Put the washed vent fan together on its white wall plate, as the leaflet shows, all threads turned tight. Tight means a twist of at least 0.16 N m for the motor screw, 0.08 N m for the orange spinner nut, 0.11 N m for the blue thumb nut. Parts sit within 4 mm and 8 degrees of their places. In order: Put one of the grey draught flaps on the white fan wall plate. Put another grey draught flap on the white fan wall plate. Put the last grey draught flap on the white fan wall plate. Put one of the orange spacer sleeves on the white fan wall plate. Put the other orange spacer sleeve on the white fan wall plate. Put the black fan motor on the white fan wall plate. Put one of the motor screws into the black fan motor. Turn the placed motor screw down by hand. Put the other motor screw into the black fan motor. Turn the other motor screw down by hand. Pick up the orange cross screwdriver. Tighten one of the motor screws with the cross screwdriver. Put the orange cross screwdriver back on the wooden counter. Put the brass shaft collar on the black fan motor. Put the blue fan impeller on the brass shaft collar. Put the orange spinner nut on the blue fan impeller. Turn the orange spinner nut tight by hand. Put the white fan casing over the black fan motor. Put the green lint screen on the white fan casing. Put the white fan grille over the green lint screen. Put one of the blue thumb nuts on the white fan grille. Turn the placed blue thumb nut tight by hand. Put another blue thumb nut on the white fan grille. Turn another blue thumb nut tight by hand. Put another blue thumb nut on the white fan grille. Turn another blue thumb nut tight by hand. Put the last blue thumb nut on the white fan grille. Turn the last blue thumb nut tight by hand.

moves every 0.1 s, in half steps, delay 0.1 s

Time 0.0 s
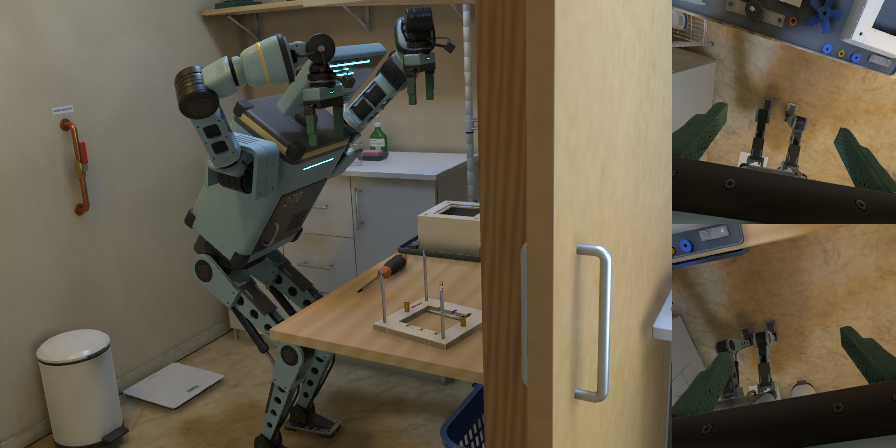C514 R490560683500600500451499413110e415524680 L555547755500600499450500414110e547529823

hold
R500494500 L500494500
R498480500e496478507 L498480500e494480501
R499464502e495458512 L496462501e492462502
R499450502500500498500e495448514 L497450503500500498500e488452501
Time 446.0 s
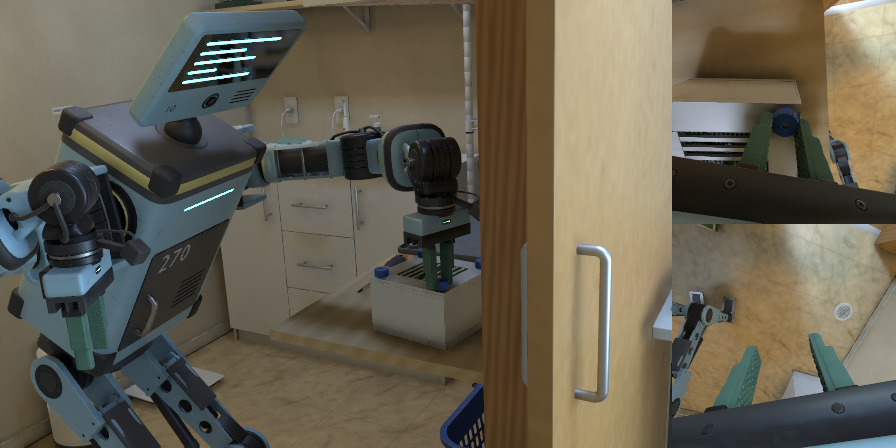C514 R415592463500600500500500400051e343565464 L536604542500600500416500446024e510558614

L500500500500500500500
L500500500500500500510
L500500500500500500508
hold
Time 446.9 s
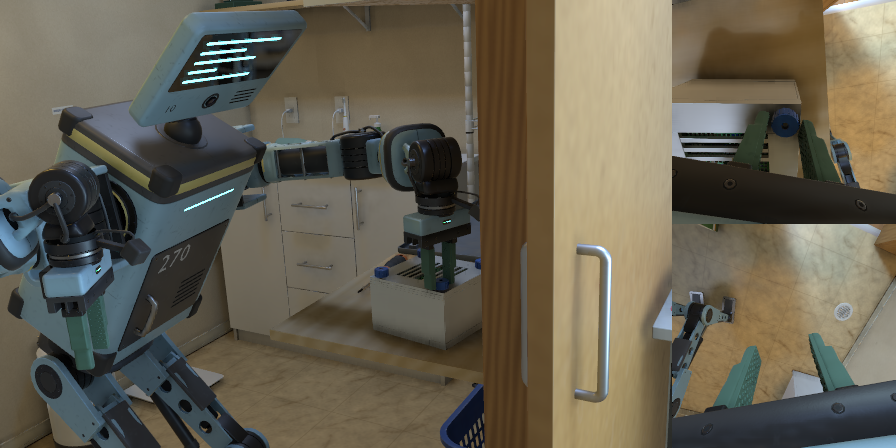C514 R415592463500600500500500400051e343565464 L536604541500600500422500438032e510558614

L501500498500384498500
L500500500500384498500
L500498500500384500500
L500500500500384500500
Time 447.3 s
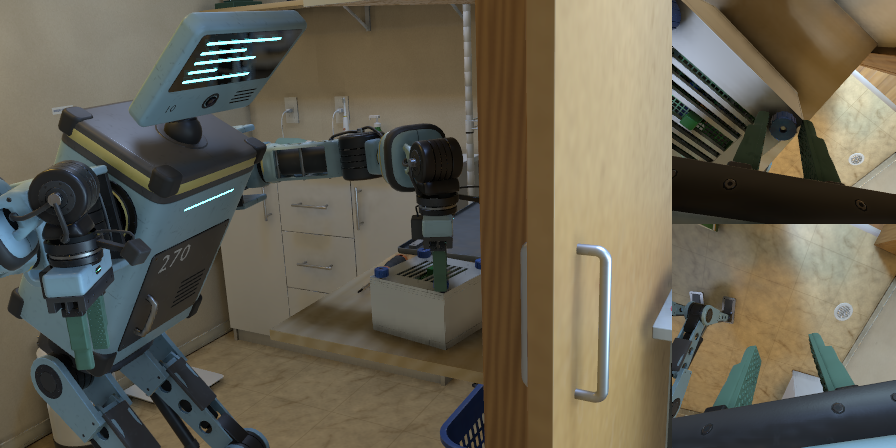C514 R415592463500600500500500400051e343565464 L537604540500600500493500400032e509558612

L500500500500386500500e500494498
L500500500500384498500
L500500500500384498500
L498502500500384500500
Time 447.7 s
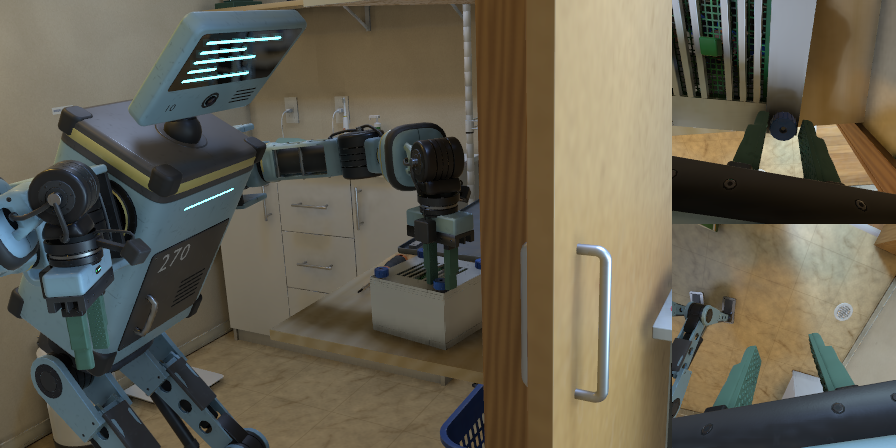C514 R415592463500600500500500400051e343564464 L537603540500600500571500430032e509557612

L500500500500384500500
L500500500500384500500
L500500500500384498500
L500500500500384498500
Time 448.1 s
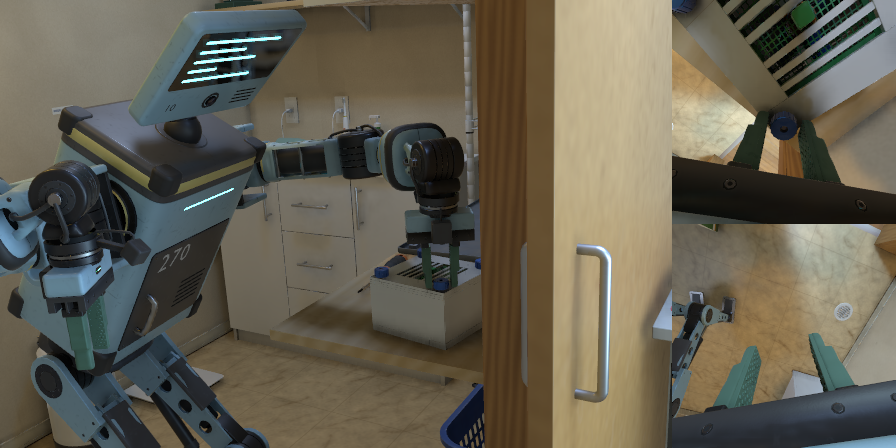C514 R415592463500600500500500400051e343564464 L537603540500600500598500518032e509557612

L500500500500384498500
L500500500500384500500
L500500500500384500500
L500500500500386500500
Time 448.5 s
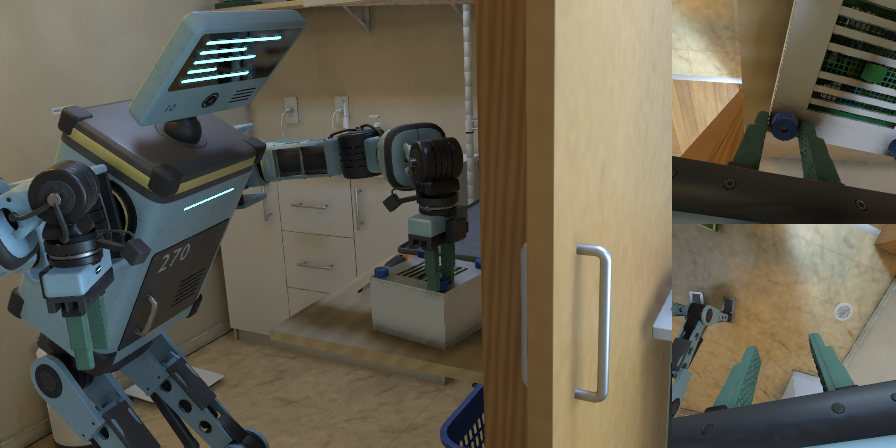C514 R415592463500600500500500400051e343564464 L537603540500600500559500581032e509556612

L500500500500384498500
L500500500500384498500
L500500500500388500468
L500500500500426500500
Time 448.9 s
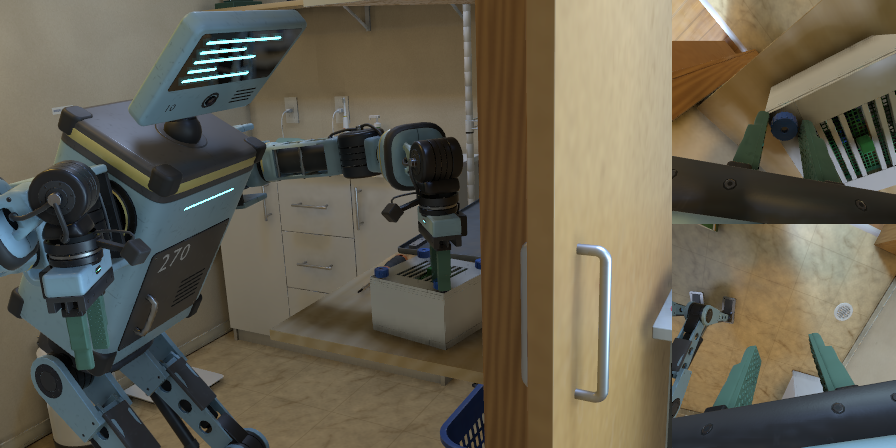C514 R415592463500600500500500400051e343564464 L537603540501600500478500598032e509556613

L500500500500472500500
hold
L500500500500506500500
L500500500500544500500
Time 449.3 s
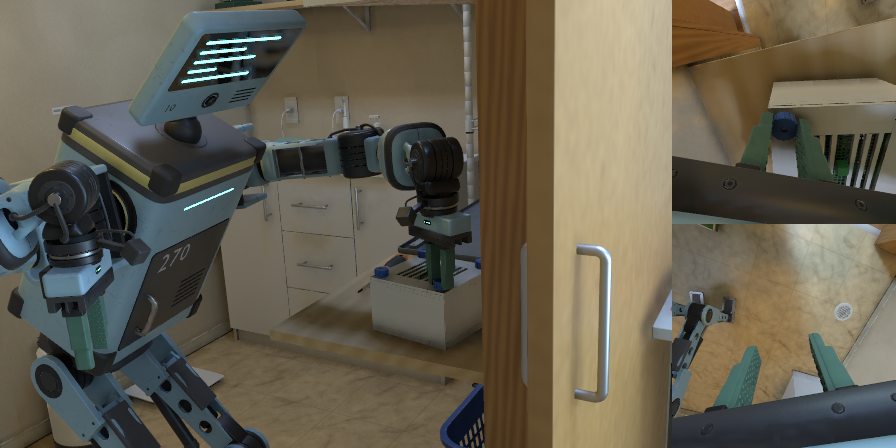C514 R415592463500600500500500400051e343564464 L537603541500600500448500585024e509556612

L500502500500588500500
L500502500500610502500
L500502500500614502500
L500502500500614502500
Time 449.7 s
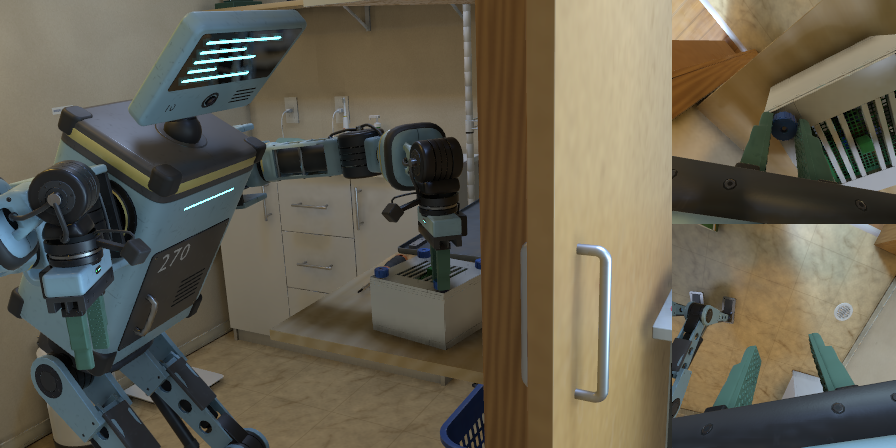C514 R415592463500600500500500400051e343564464 L537603541500600500499500600024e509556613

L500502500500616500500
L500502500500616500500
L500502500500618500500
L500502500500616502500
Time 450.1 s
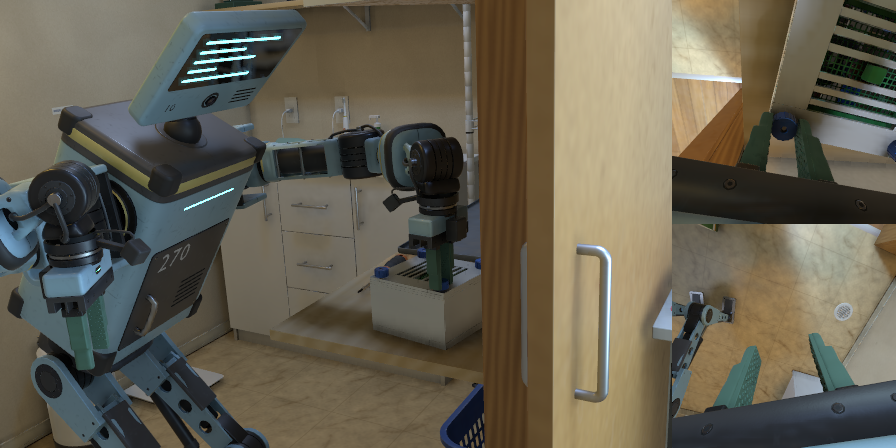C514 R415592463500600500500500400051e343564464 L537603541500600500574500567024e509557613

L500502500502614501500
L500502500500616500500
L500502500500618500500
L500502500500614502500
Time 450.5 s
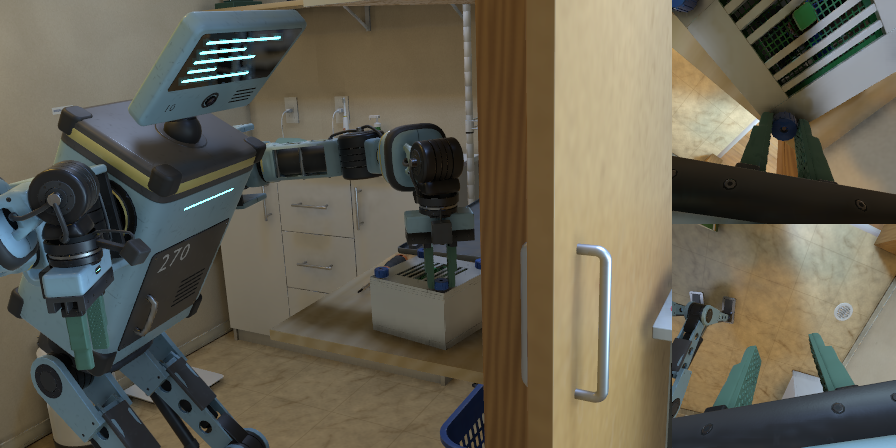C514 R415592463500600500500500400051e343564464 L537604541500600500597500476024e509557613

L500502500500614502500
L500502500500616502500
L500502500500616502500
L500502500502616501500
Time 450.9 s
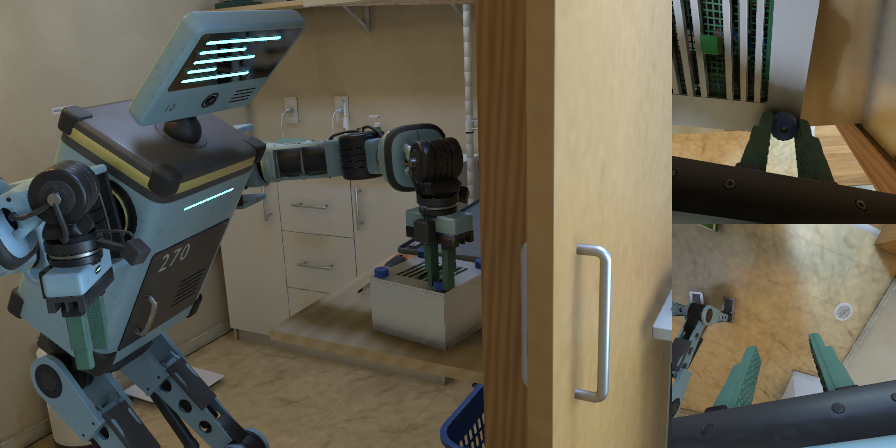C514 R415592463500600500500500400051e343564464 L537604541500600499546499411024e510557613

L500502500502614501500
L500502500500616502500
L500502500500616502500
L500500500500616500500
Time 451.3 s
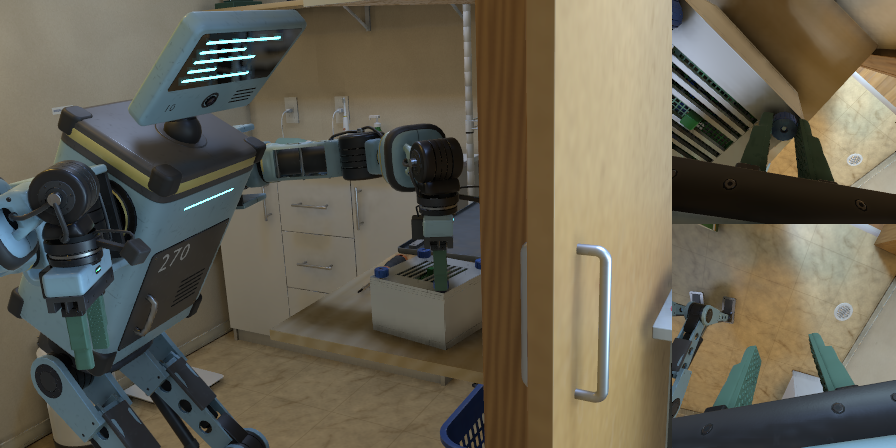C514 R415592463500600500500500400051e343564464 L537604541500600500473500404024e509558613

L500500500500612500500
L500500500502572500500
L500500500502530500500
hold
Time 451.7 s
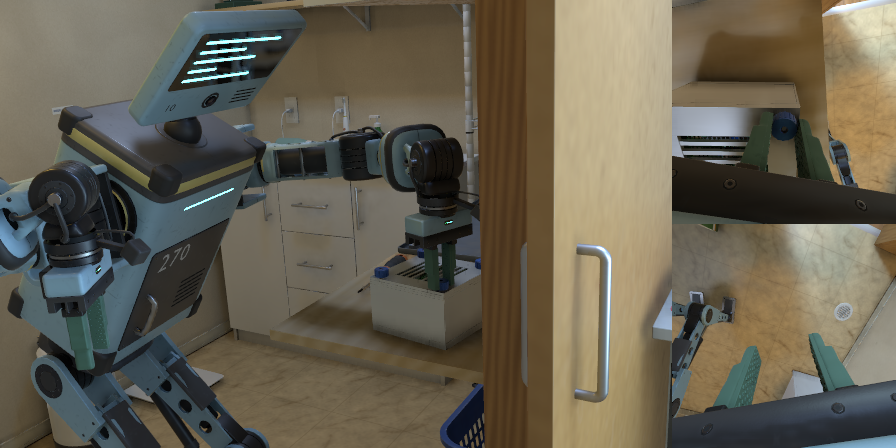C514 R415592463500600500500500400051e343564464 L537604541500600500415500447024e509558612

hold
L500500500500498500510
L500500500500500500508
hold
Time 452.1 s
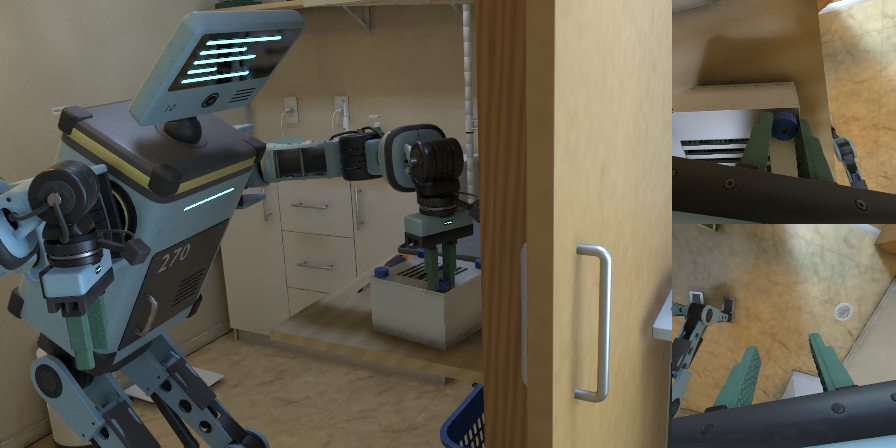C514 R415592463500600500500500400051e343564464 L537604541500600500415500448031e509558613

hold
L500500500500494500500
L500500500500456500500
L500500500500412500500
